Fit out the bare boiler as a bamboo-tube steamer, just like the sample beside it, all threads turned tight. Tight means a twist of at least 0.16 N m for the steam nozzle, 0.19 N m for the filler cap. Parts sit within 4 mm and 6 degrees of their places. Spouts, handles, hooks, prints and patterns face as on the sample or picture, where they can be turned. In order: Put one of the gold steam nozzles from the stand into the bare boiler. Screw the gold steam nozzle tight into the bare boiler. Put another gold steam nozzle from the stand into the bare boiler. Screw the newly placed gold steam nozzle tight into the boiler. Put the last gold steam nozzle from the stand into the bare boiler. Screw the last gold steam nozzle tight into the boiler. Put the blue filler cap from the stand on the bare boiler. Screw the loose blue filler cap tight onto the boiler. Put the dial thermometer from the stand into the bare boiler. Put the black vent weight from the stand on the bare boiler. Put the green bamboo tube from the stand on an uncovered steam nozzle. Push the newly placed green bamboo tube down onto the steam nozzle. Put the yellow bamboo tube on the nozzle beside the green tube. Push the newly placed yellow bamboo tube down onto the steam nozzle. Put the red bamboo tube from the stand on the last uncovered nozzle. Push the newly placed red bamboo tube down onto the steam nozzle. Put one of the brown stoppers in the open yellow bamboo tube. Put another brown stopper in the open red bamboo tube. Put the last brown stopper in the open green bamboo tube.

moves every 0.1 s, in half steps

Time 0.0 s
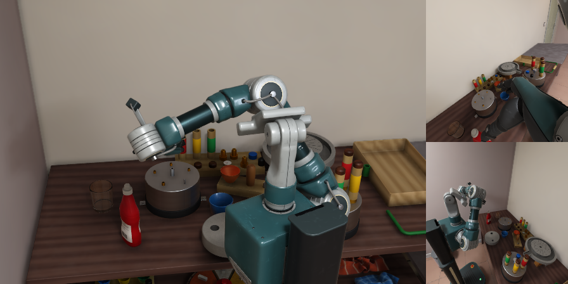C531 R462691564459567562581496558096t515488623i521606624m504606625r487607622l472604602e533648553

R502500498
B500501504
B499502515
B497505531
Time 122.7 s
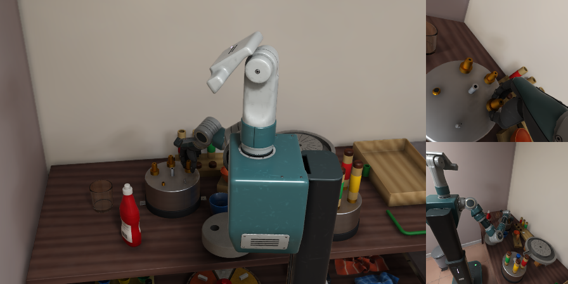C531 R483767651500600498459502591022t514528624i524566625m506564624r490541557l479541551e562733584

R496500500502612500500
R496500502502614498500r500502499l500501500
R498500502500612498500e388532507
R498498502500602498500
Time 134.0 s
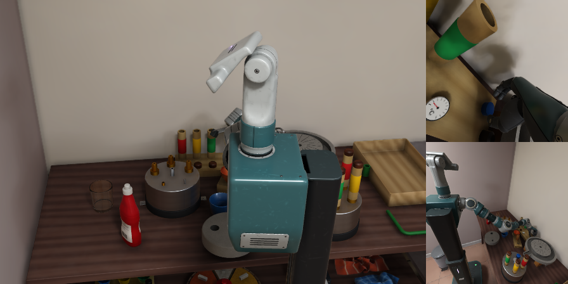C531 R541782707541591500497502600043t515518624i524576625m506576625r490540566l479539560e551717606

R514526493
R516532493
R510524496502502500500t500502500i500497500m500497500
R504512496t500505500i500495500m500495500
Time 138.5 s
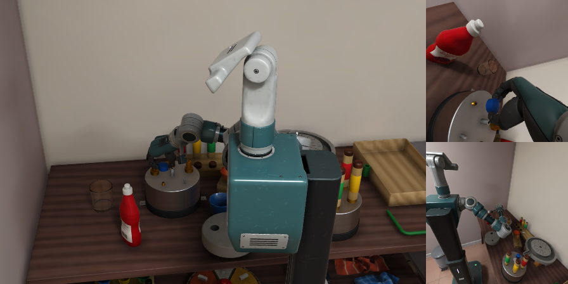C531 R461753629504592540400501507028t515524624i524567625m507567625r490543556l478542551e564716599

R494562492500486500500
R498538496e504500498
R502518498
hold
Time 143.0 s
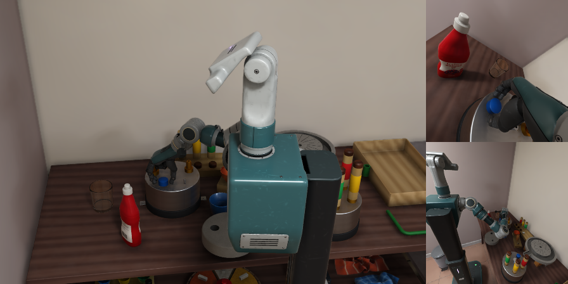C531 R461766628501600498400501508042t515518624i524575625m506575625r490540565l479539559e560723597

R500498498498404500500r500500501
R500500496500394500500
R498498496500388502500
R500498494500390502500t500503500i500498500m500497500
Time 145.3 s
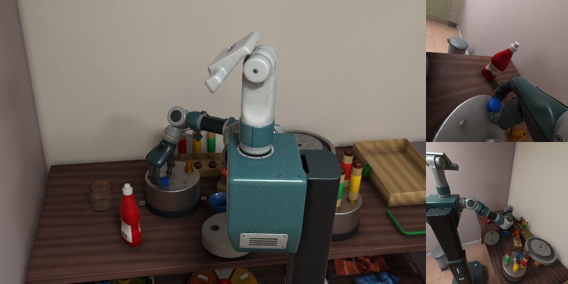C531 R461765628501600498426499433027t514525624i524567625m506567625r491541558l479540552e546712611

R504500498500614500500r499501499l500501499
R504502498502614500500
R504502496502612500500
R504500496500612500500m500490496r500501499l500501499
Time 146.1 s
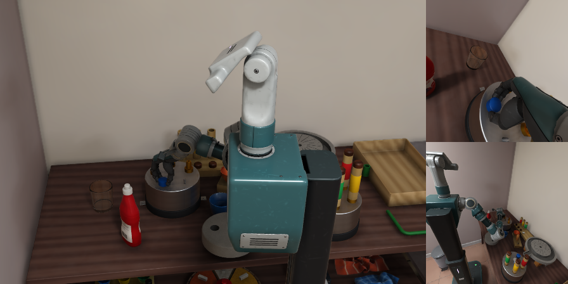C531 R462766628500600498433502574027t515526624i524568625m506567625r490542556l478542551e558732589

R502500496500620498500
R500502496500620498500
R500502496500614498500
R500500496500602498500e391532481
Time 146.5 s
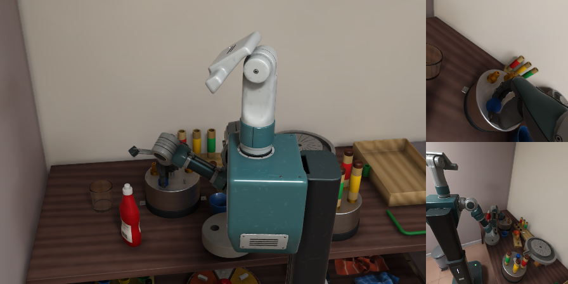C531 R461766628500600498506502600027t516526624i524568625m506567625r490542556l478542551e538745580

R500500496500580498500t500510497i499495499m500494498
R502500498500546498500t500502500i500499500m500499500
R502500498t500499500i500501500m500501500
Rt501499500i500502500m500502500
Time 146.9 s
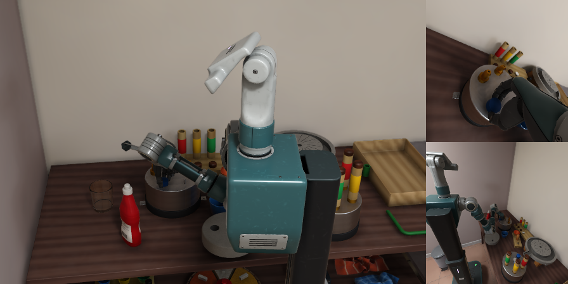C531 R461766628501600498534501594030t515524624i524569625m506568625r490542556l478542551e526748578

R502500498500486500500t501499500i500503500m500502500
R500498498500454500500t500498500i500503500m500503500
R500496500500424500500t500495500i500505500m500505500r500499502l500499502
R502494500500402500500t499496500i500503500m500505500r500499504l500499503e603464529
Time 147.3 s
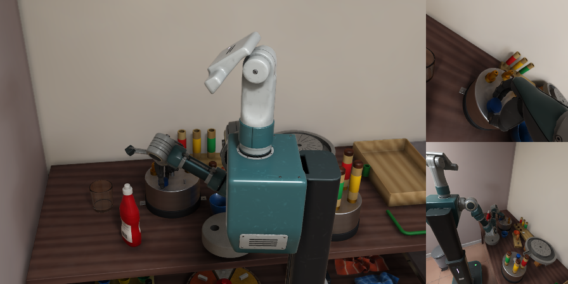C531 R461766628501600498499502600038t516520624i524574625m506572625r490542557l478542552e534746580

R502494500500394502500l501498505
R500496498500390502500r500499506l500499503
R498496498500388502500i499501500m500501500l501498504
R498496498500388502500r500499505l501499504
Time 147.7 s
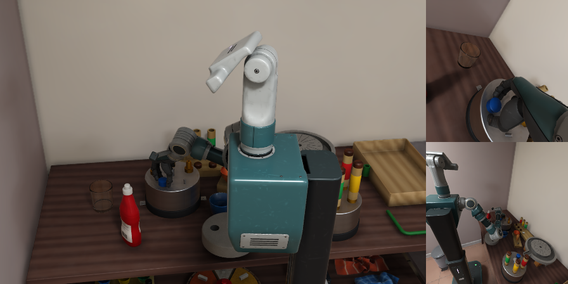C531 R461766628502600498431503572041t515519624i524575625m506575625r490540564l478539557e554736587

R500496498500390502500r500500502l501499503
R500498498500390502500r500500502l500500502
R500496498500390502500e507426562
R498496500498392502500
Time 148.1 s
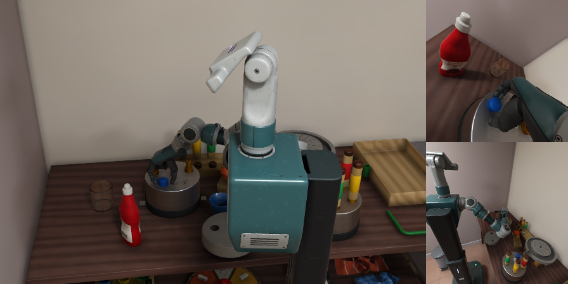C531 R462766628502600499400502505042t515519624i523575625m507575625r490540566l479539559e561719599

R498498498498392502500
R498498498498390502500
R498498496500390502500
R498496496500390502500
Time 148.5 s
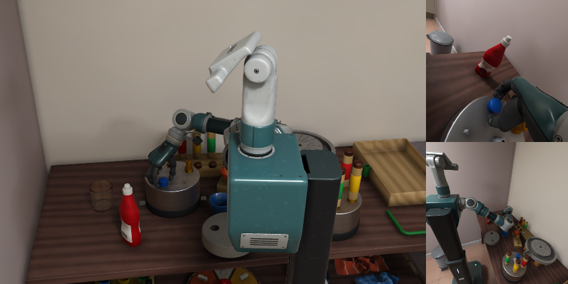C531 R461765628501600499424500435042t515519624i523575625m507575625r490540566l478539560e551711609

R500498496500394502500t500504500i500497500m500496500
R500498498500404500500t500505500i500496500
R502498498500426500500m500496500
R502496498500460500500t500499500i500496500m500496500
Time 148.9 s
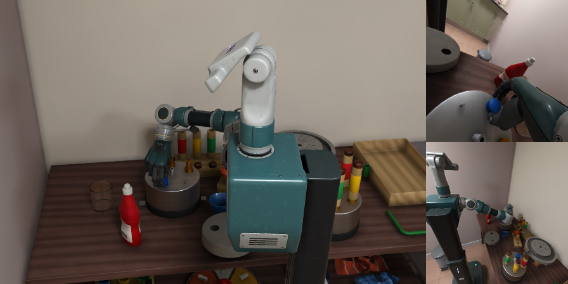C531 R461765628501600498474499403035t515522624i523572625m506571625r490540566l478539560e535705617

Ri500497500m500496500
R504498496i500496500m500496500
Ri500497500m500496500
Ri500497500m500500501
Ri500497500m500501500
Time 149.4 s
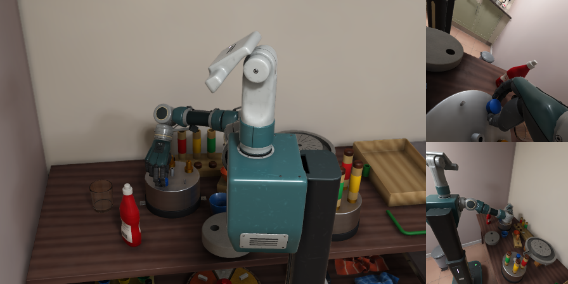C531 R461765628501600498476499403032t515520624i523567625m506568626r490540566l478539560e534704617

R502500498500504500500i500496500
R502500498500532500500t500507499i500499499m500496498r500500499
R502500498500564500500t501514498i499496499m500492498r500500497l501500497
R502498498500592500500t501516496i499494498m499491497
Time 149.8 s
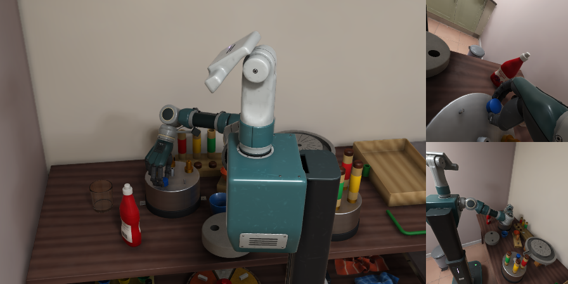C531 R461765628501600498449499414028t515523624i523566625m507566625r490540564l479539558e539707615

R502498498500604500500t501512498i499495499m499494499r500500497
R502498498502608500500t501512497i499494498m500493497r500500497l501500497
R502498498502608500500t501514497i499493498m500492497r500500497e576522456
R502498498500606500500t502516496i499492498m500491497r500500497
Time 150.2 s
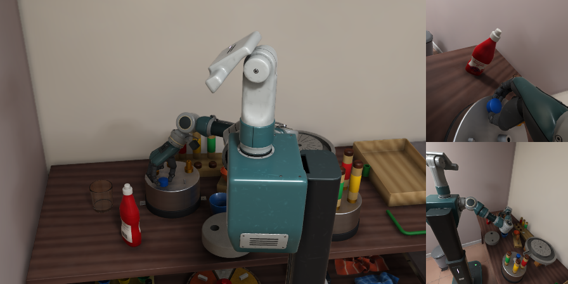C531 R461766628501600498404501471028t515524624i523566625m506566625r490540561l479539555e555713606

R502498498500606500500r500500497l500500498
R502498498500604500500l500500498e530538455
R502498498502604500500i499491498r500501498
R502498498502604500500t501514496m500490496l500501499
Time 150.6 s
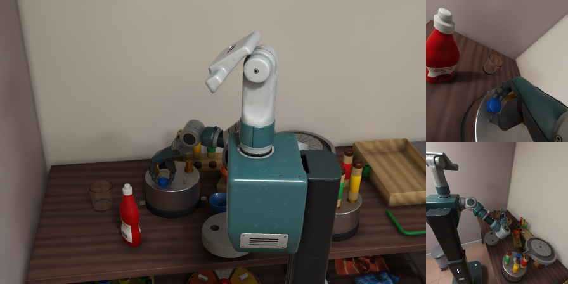C531 R461766628501600498409502541027t516525624i524567625m506567625r491540558l479539553e562720598

R502498498502608500500
R502498498500610498500r499501499l500501499
R502498498500610498500
R502498498500610498500
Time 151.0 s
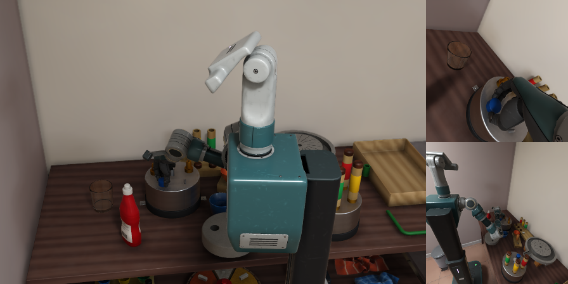C531 R461766628500600498462502592027t516524624i524566625m507566625r490541557l479540552e552735588

R502498498502610498500r500501499l500501499
R502498498500602498500t500514497m499491497e395540481
R504498496500590498500t500509498i499495498m499495498
R504496496500560498500t500504499i500498499m500498499
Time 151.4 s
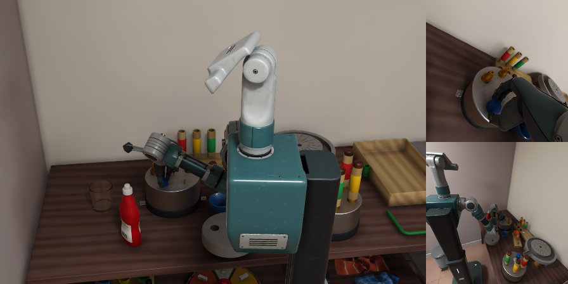C531 R461766628500600498528501596028t516523624i524566625m506566625r490542556l478541551e532744583

R504496496500528498500t501500500i500501500m501500500r500499501l500499501
R504498498500508500500t500499500i500501500m501501500
R504498498500500500500t500499500i500502500m500501500
R502498498500474500500t500498500i500502500m500502500
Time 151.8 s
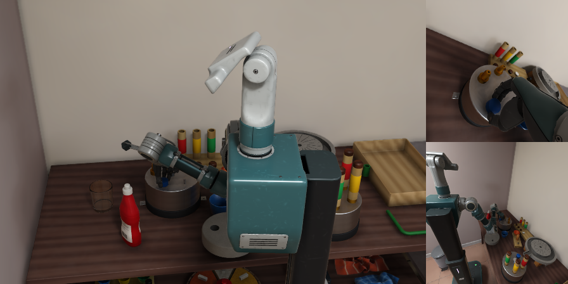C531 R461766628501600498533501594032t516521624i524568625m507568625r490541557l478540552e528745582

R500498498500440500500t500497500i500504500m500504500
R502498498500412500500t500496500i500506500m500507500r500500502l500500502e595468524
R502498498500398500500t499498500r500499506l501499503
R500498498500390502500
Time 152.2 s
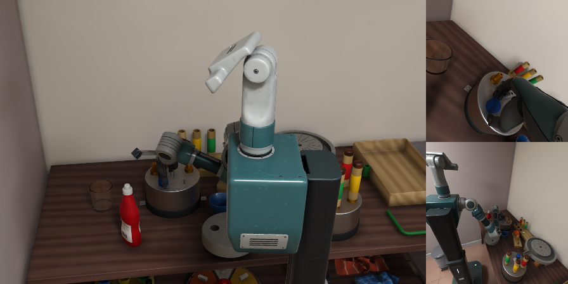C531 R461766628502600498474502596041t515518624i524574625m507574625r490540561l478540554e544740586

R498498498500390502500l501498503
R500496498500390502500r500500502l501499503
R500498498500390502500r500500502l500500502
R500498498500390504500r500500502l500500502
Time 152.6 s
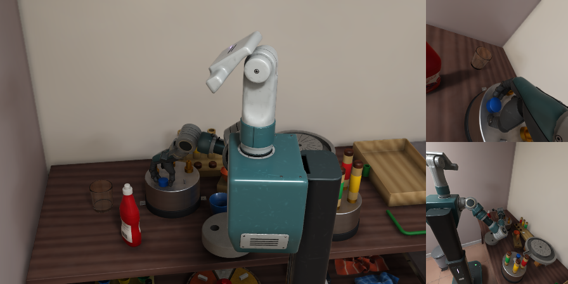C531 R462766628502600499414503552042t515518624i524575625m507575625r490540564l479539557e560726594

R498498498500394504500r500500502
R498496498500396502500l500500502e495430556
R498496498500396502500
R498498498498394502500
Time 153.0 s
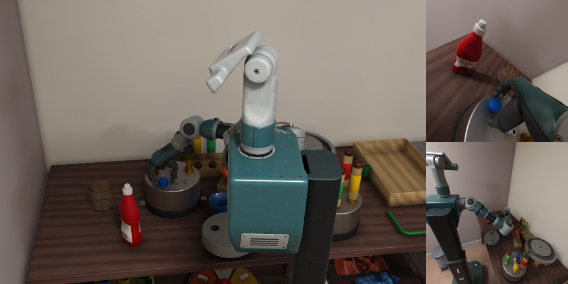C531 R462766628501600499402501482042t515518624i524575625m507575625r490540566l479539559e561712604

R498498498498394500500
R498498496500392500500
R500498496500390502500
R500498496500396502500t500504500i499496500m500495500
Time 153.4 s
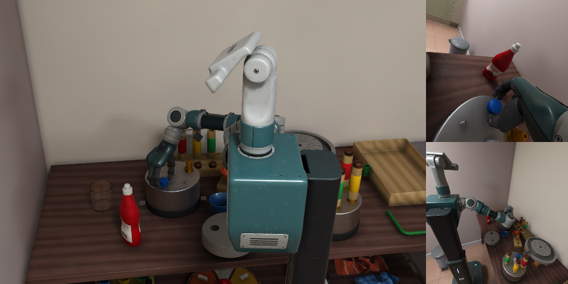C531 R461766628501600498441499420042t515518624i524575625m507575625r490540566l479539559e546707613

R500498498500408500500
R502498498500432500500t500504500i500496500m500495500
R504496498500466500500t500499500i500496500m500495500
Ri500496500m500495500
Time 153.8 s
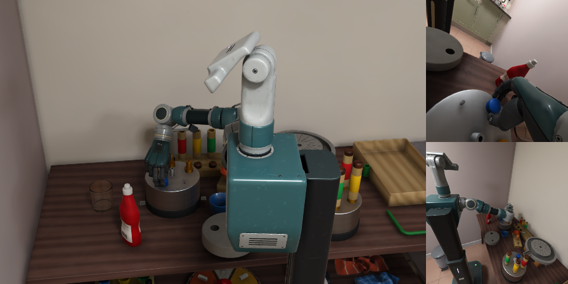C531 R461765628501600498476498403033t515521624i524569625m507568625r490540566l479539559e534701618

R504498496i500496500m500495500
Ri500496500m499500500
Ri500496500
Rt500501500i500501500m500498499
Rt500507499i499498499m500495499r500501499l500501499
Rt501513498i499495498m500493498r500500497l501501498
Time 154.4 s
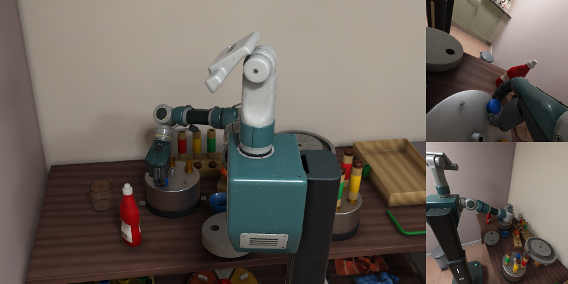C531 R461765628501600498475499403030t515522624i523567625m506566625r490540566l478539559e534701618

Rt501518496i499491498m500490497l501501497
R502498498500520500500r500500497
R502498496500554500500t501511498i499494499m500492498r500500497l500500498
R502498496500586500500r500500497l500500498
